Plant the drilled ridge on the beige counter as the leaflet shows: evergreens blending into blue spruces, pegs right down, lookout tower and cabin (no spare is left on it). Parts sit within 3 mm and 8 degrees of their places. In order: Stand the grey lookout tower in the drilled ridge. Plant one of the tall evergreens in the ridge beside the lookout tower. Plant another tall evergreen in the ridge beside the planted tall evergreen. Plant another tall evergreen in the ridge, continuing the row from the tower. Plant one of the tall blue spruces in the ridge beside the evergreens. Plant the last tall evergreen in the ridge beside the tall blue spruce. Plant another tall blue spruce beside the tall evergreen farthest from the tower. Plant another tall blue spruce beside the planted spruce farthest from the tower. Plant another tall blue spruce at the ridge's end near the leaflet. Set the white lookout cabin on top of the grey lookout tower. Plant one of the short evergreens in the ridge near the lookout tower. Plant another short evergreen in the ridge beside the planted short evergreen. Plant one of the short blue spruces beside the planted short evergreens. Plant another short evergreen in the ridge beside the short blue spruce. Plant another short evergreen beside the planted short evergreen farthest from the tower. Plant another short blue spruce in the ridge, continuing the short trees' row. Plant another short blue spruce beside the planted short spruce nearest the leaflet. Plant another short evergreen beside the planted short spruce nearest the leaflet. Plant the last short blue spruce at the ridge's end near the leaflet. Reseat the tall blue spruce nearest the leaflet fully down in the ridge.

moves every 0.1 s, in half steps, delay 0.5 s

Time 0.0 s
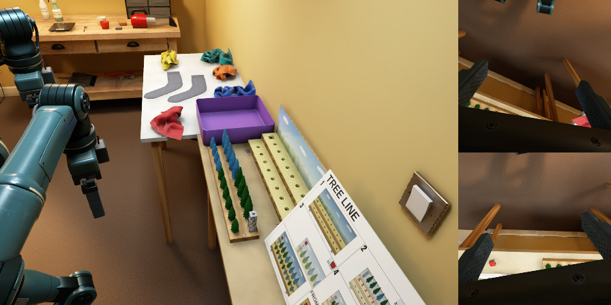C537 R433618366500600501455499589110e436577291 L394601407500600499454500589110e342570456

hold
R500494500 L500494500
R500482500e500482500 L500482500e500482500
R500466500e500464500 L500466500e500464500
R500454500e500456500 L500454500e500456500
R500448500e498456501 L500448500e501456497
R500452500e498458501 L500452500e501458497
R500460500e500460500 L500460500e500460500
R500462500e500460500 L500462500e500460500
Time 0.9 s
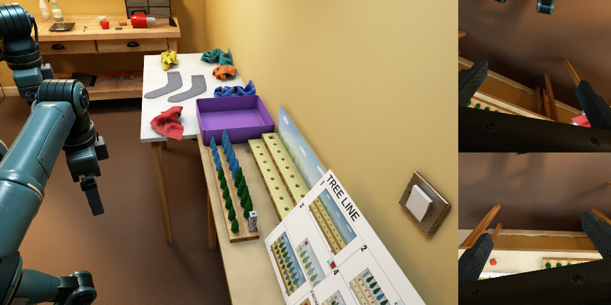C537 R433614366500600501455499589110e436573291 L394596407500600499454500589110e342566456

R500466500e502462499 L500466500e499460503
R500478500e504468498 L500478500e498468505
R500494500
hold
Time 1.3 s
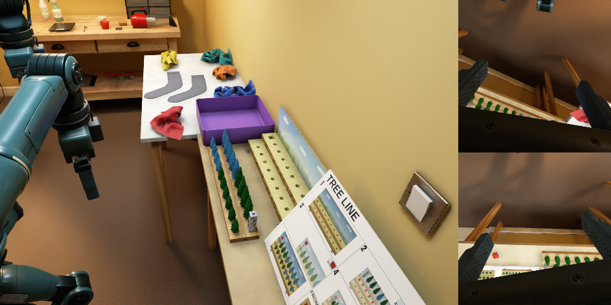C537 R433604366500600501455499589110e436564291 L394586407500600499454500589110e342557455

L500500500
hold
hold
B501501500
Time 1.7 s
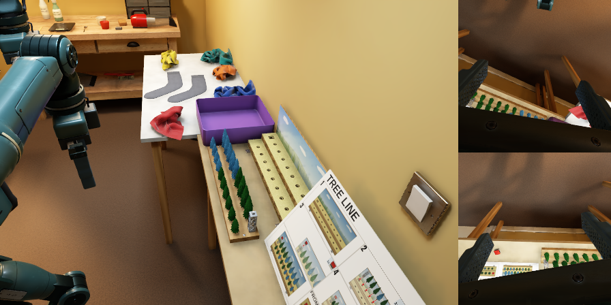C537 R433599366500600501455499589110e436558291 L394581407500600499454500589110e342550456

B503503500
B506507500
B510511499
B513515499
B517518499
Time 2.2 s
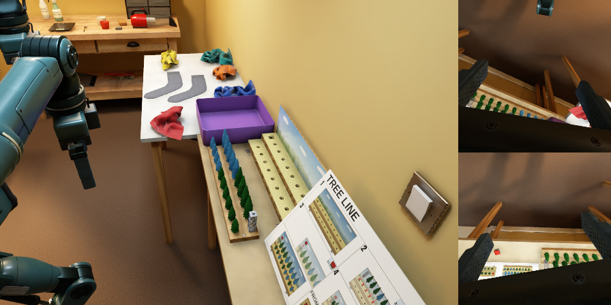C537 R433599366500600501455499589110e436558291 L394581407500600499454500589110e342550456

B520521499
B522524499
B525528499
B527530499
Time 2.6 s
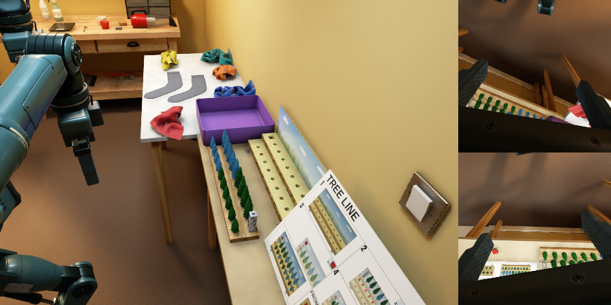C537 R434599371500600501455499589110e438558297 L395581411500600500454500589110e344550462

B529532498
B531534498
B533536498
B533537498
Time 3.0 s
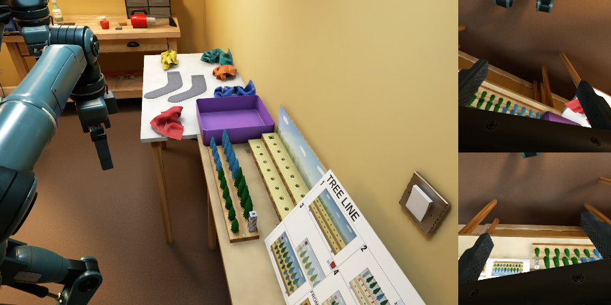C537 R438599383500600501455499589110e441558311 L399581424500600500455500589110e348550476

B534537498
B534537499
B535538499
B534538498
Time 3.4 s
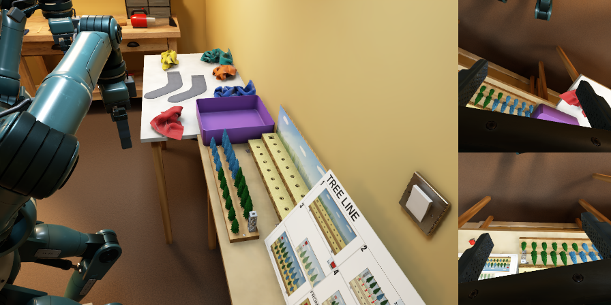C537 R443599402500600501456499590110e446558330 L405581443500600500455500589110e354550495

B533537498
B532535498
B531533498
B529531498
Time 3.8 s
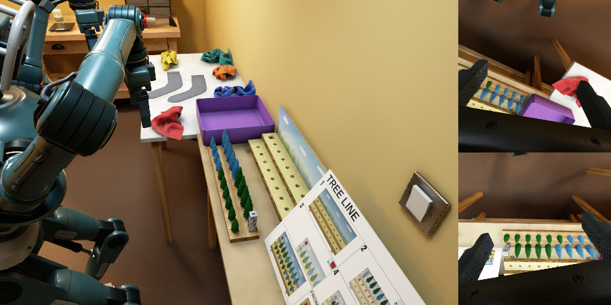C537 R449599423500600501456499590110e452558351 L411581464500600499456500590110e361550517

B527530499
B525527499
B522524499
B519521499
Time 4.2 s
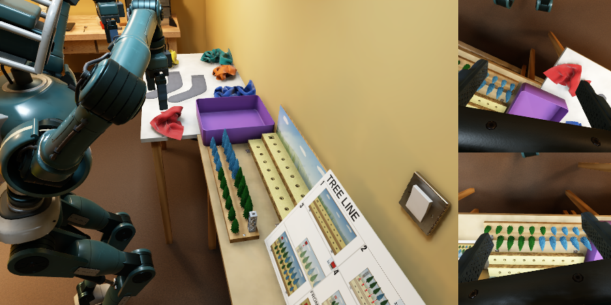C537 R455599443500600501457499590110e458558371 L417581485500600499456500590110e367550538

B516518499
B513514499
B509510500
B506506500
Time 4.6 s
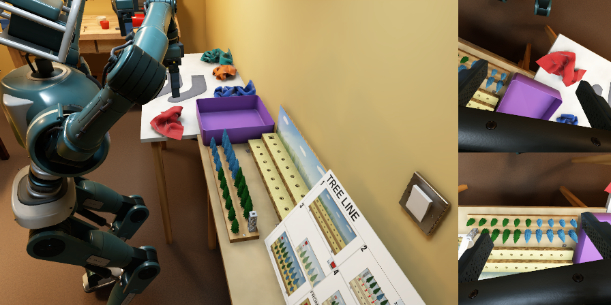C537 R460599460500600501457499590110e462558386 L423581501500600499457500590110e373550553

hold
hold
hold
hold
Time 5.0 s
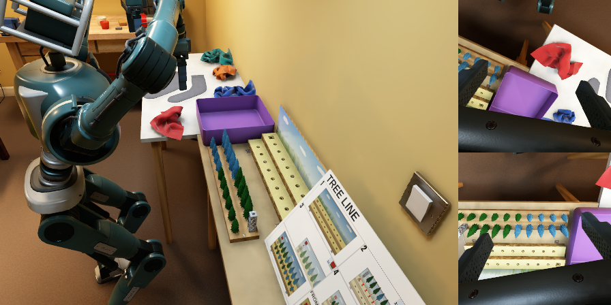C537 R463599469500600501457499590110e465558394 L426581510500600499457500590110e375550562

hold
R510512488501502497460
R521524474501502497460
R537542457502504495460
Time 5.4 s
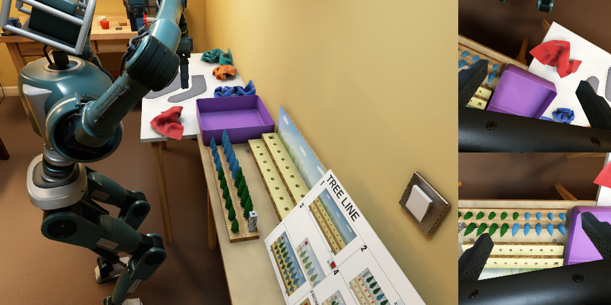C537 R464599470500600501457499590110e465558395 L426581511500600499457500590110e376550562

R551556444502506490460e507540437
R556562437504506489460e503546429
R557562434504506489460e501552430
R557564434502506490460e499556434
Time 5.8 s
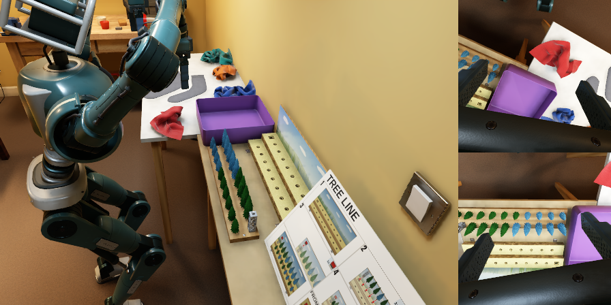C537 R465601468501600501458499591100e466560392 L426581512500600499457500590110e376550562

R555564435502506490500
R556562437504508489500
R556562437504508489500
R555564435502506490500
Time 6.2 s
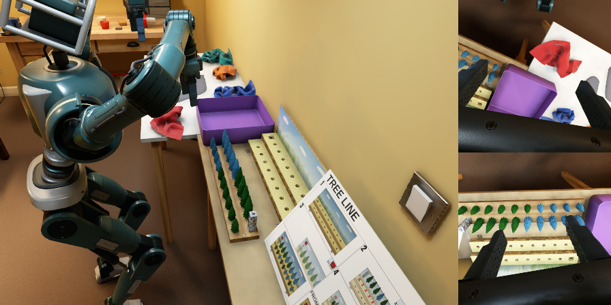C537 R476613456508600504462499592064e467570377 L426581511500600499457500590110e376550562

R556564437502506490500
R558564436501506488500
R556564437501506488500
R556564437504508489500
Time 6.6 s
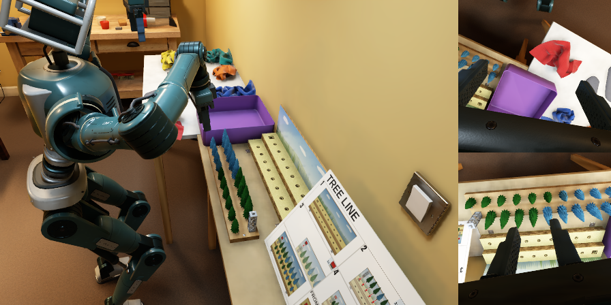C537 R489627442516599506467500594029e465585364 L426581512500600499457500590110e376550562

R556564437504508489500
R556564437504506489500
R554564438504506489500
R551560441502508490500
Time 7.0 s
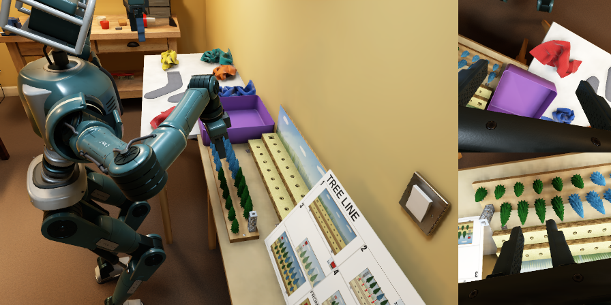C537 R502641427523597506471501596029e460599353 L426581512500600499457500590110e376550562

R547556450502506490500
R531542467501504493500
R516528483
R506514495
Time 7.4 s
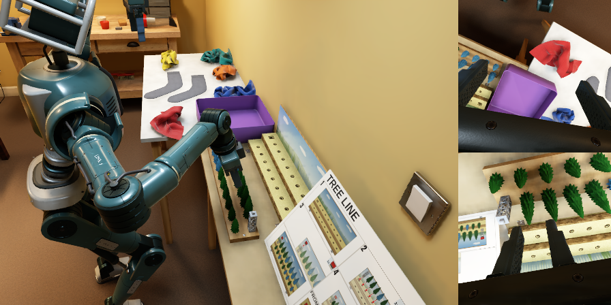C537 R514655413531595508477500597029e452610347 L426581512500600499457500590110e376550562

hold
hold
R502516499
R506534499502500499500
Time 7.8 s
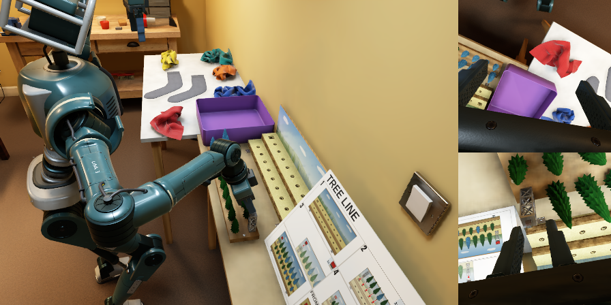C537 R522666404537593507480500598029e450613346 L426581511500600499457500590110e376550562

R508544498
R506544499502500499497
R502536499
R502524499502500499497
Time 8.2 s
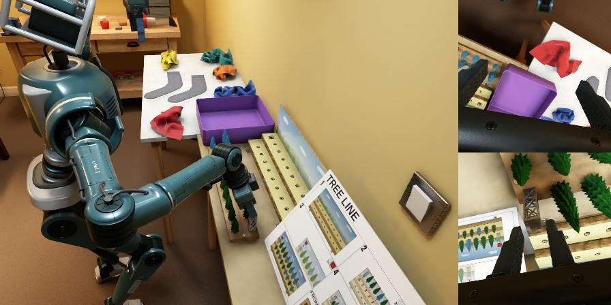C537 R523668403537593507480500598029e450613346 L426581512500600499457500590110e376550562

R500510500500500500497
R498504501500500500497
R500500500500498500497
R499500498500500500497
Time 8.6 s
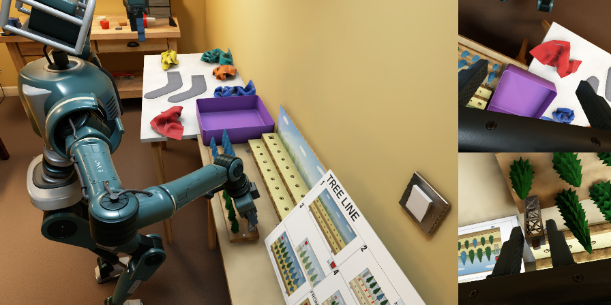C537 R524677403537593508480499598026e451613346 L426581512500600499457500590110e376550562

R500500500500500500497
hold
hold
R500490500
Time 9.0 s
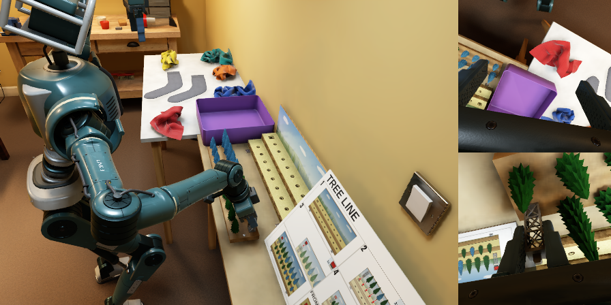C537 R524679403537592509480499598020e451613346 L426581512500600499457500590110e376550562

R500480500
R502470499
R507462501
R530460507
R554462516
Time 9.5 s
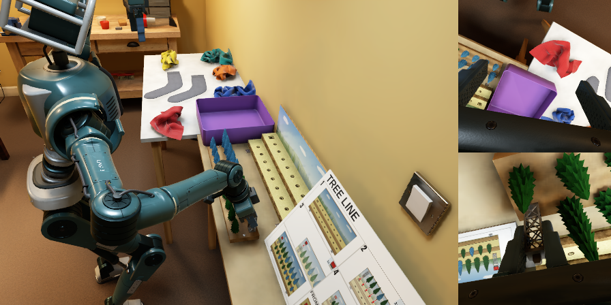C537 R524679403537592509480499598020e451613346 L426581512500600499457500590110e376550562

R559470538
R552478561e565470551
R540484581
R529490595
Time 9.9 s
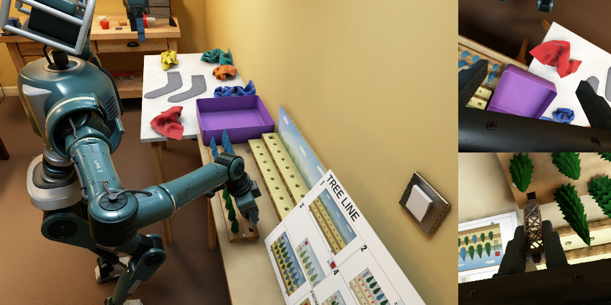C537 R527671404537592509480499598020e452612347 L426581511500600499457500590110e376550562

R524488599499500498500
R519490602
R514490602
R514492602e546480584
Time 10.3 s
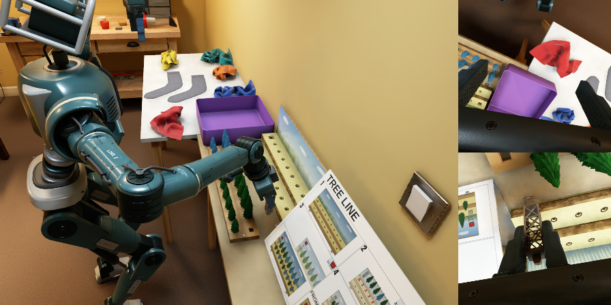C537 R538666416537593509480499598020e466605358 L426581511500600500457500590110e376550562

R513490603e538476586
R511490604499500498500e532484589
R511492604
R510494602
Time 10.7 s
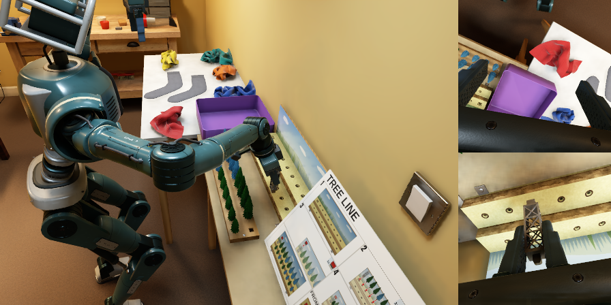C537 R543664439537593509480499598020e478600374 L426581512500600500457500590110e376550562

R511492604
R509492605
R509492605
R511496604
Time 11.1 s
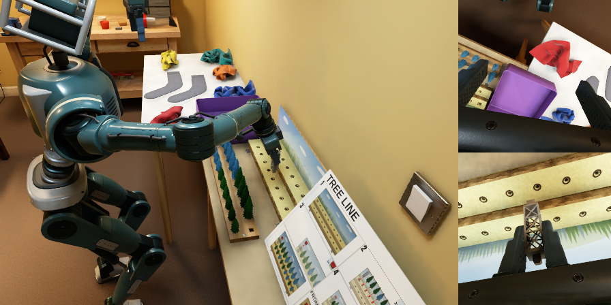C537 R545662462537593508480499598020e486597394 L426581512500600500457500590110e376551562

R511496604501500497500
R510496602
R509498591
R507500579
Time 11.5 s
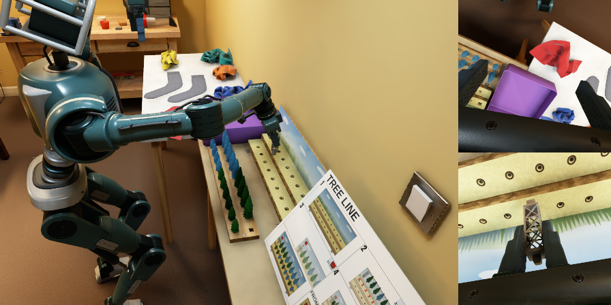C537 R547661485536593508480499598020e489598416 L426581512500600500457500590110e376550562

R506506557
R504514531
R503512512
hold
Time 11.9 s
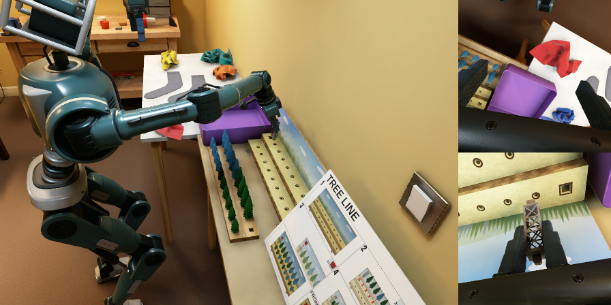C537 R549660507537593508480499598020e485604442 L426581512500600500457500590110e376550562

R503500501
hold
hold
R498504501
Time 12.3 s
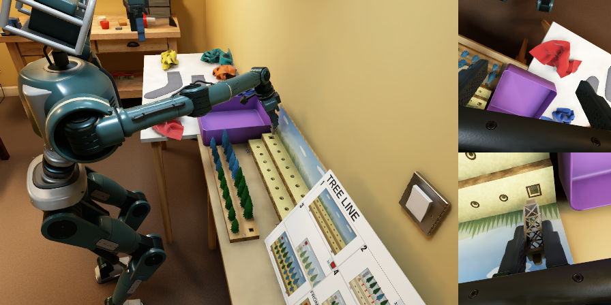C537 R550663515537593508480499598020e478609455 L426581512500600499457500590110e376550562

R494516501
R490528503503500501500
R493528504
R498522501
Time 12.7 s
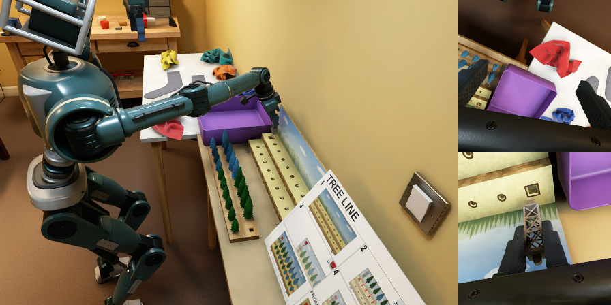C537 R550663516537592508480499598020e478609456 L426581512500600499457500590110e376550562

R498518501
R500516500
R500512500
R500508500
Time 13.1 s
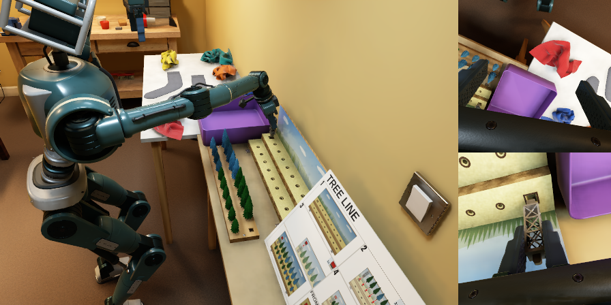C537 R548667516537592509480498598020e480611453 L426581511500600499457500590110e376550562

R500504500
hold
hold
R500504500500500500509
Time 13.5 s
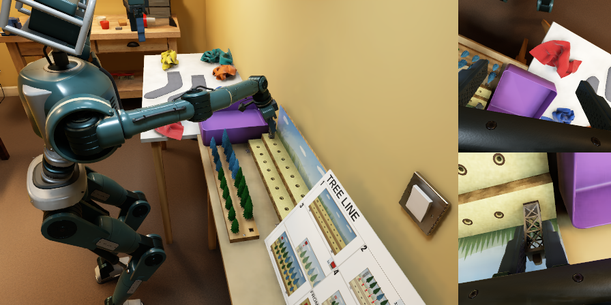C537 R548671516537592510480498598020e479612454 L426581512500600499457500590110e376550562

hold
hold
hold
hold
hold
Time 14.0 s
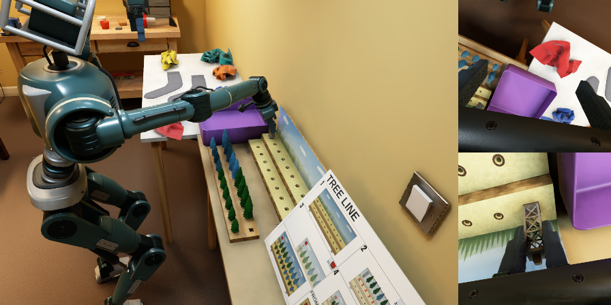C537 R548671516537592510480498598024e480612454 L426581511500600499457500590110e376550562

hold
hold
R492488497
R479472494
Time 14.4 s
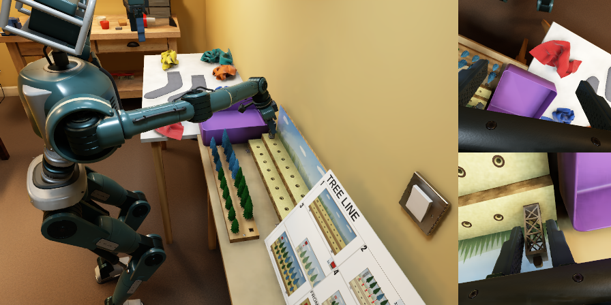C537 R548671516537592510480498598029e480613454 L426581512500600499457500590110e376550562

R462450490
R448438485499500503507
R445440474e515436435
R448454457e516444428
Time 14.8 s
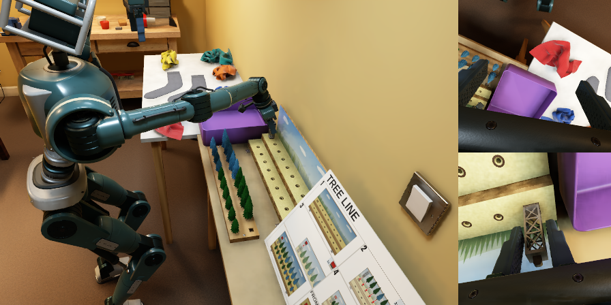C537 R548670516537592510480498598029e480611452 L426581512500600499457500590110e376550562

R454472433e515454412
R459484416499500503500e511464401
R463492407e507474396
R467498405500498504500e502484399
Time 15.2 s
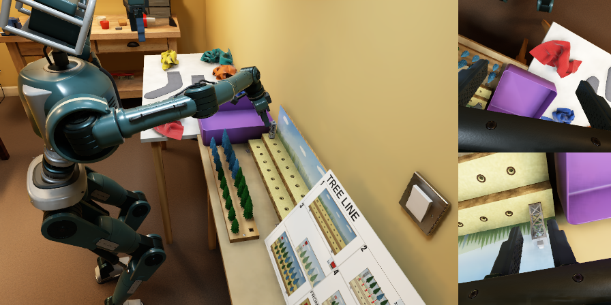C537 R538658513537592510480498598036e485599440 L426581512500600499457500590110e376550562

R469502404
R470504403499500503500
R472506402
R472508402497500504500
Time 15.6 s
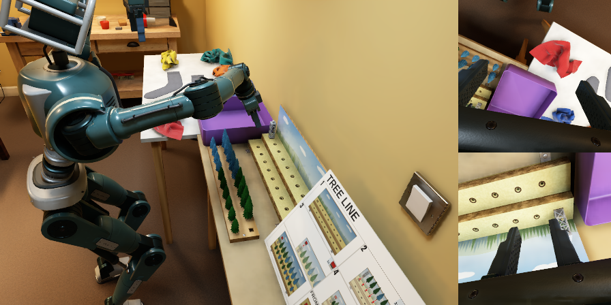C537 R528653496537593509480498598036e487591419 L426581512500600499457500590110e376550562

R473514404
R474520406499500503500
R477530418499500503500
R482538435
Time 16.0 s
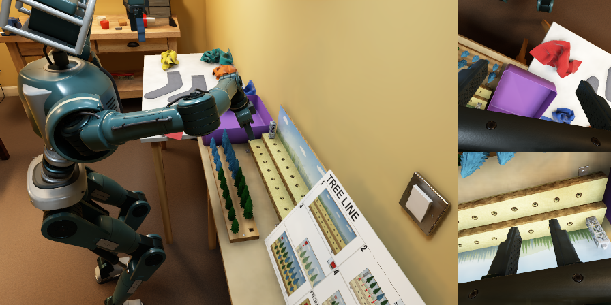C537 R522654474536593510479498598036e485589397 L426581512500600499457500590110e376550562

R489538463
R496528487e497504495
R501514497
R500504500
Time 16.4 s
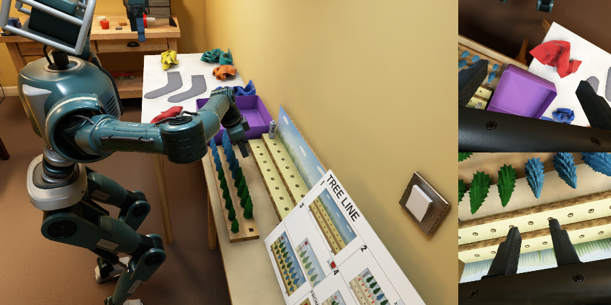C537 R516658454534593509479498598036e479594377 L426581511500600499457500590110e376550562

hold
hold
R500520500
R502542499
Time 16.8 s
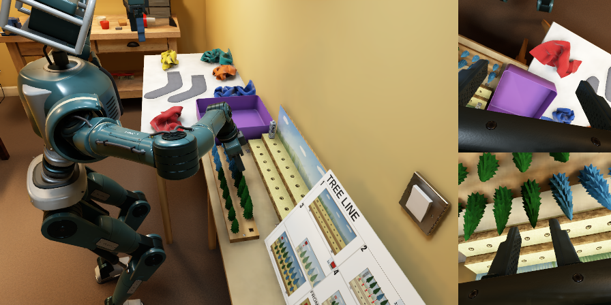C537 R515664449534594509479498598036e477596373 L426581512500600499457500590110e376550562

R502552499
R503552501501498502497
R500542500
R500528500500500500497
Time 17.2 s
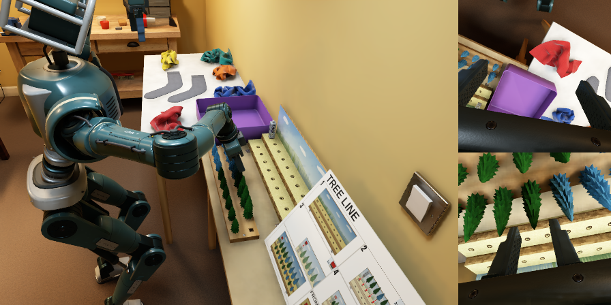C537 R515666449534594509479499598036e477597373 L426581512500600499457500590110e376550562

R500514500500500500497
R500504500500500500497
R500500500500500500497
R500500500500500500497
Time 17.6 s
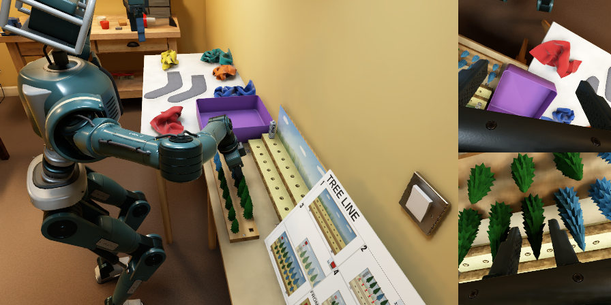C537 R515677449533594509478498598033e479601375 L426581512500600499457500590110e376550562

hold
R500500500500500500497
hold
hold
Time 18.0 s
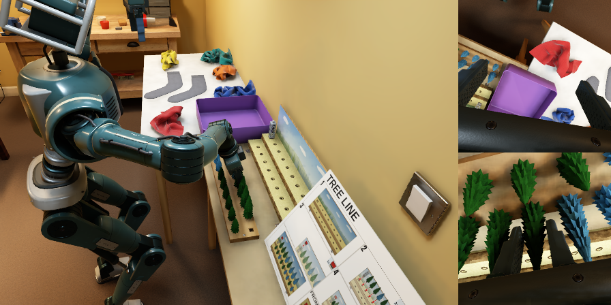C537 R515679449533594509478498598028e479601375 L426581512500600499457500590110e376550562

R500490500
R500478500
R500468500
R505460502
R528454511
R548456525499498498500e511478528
R559466551499496498500e524476557
R562476577499496498500e533484582
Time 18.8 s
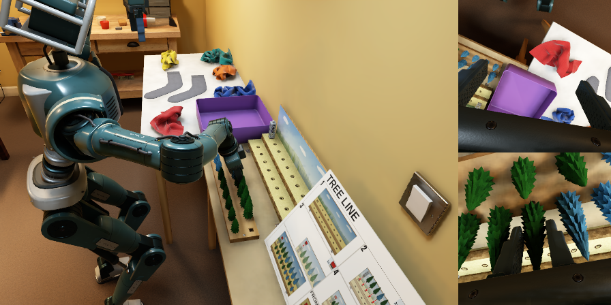C537 R515675449533594509478498598028e479600375 L426581512500600499457500590110e376550562

R559482589499496498500e533490595
R555486593499496498500e527496596
R553486594499496498500e521500601
R553486594501496497500
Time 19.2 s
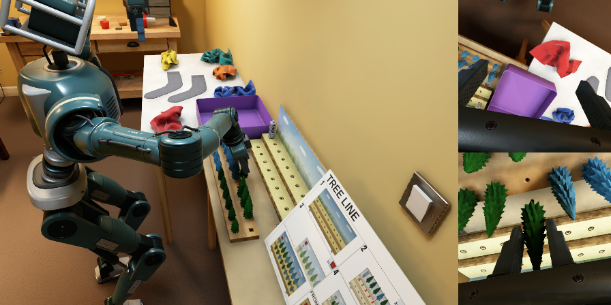C537 R522666453534594509477499597028e481596381 L426581511500600500457500590110e376550562

R552488597500496496500
R552492597498496496500
R547496591499496498500
R541500580501496497500
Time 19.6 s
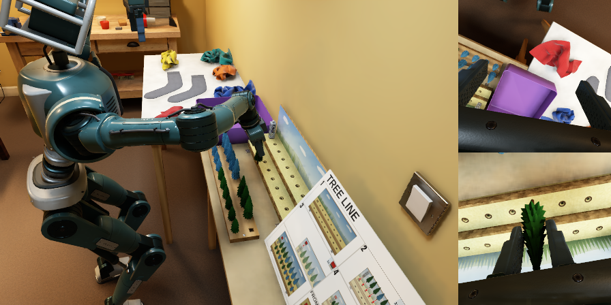C537 R535662473534594510474499597028e488595403 L426581511500600500457500590110e376550562

R530510552
R515516526
R506512508
hold
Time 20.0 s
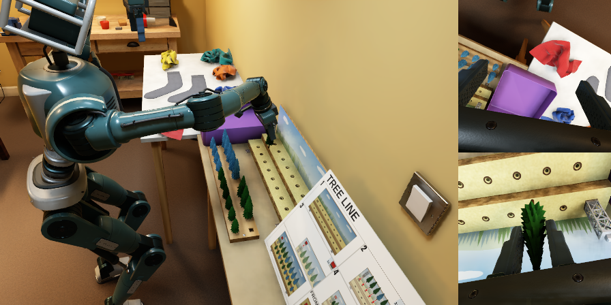C537 R546660494534593510471500596028e488599428 L426581512500600500457500590110e376550562

hold
hold
hold
R502500499
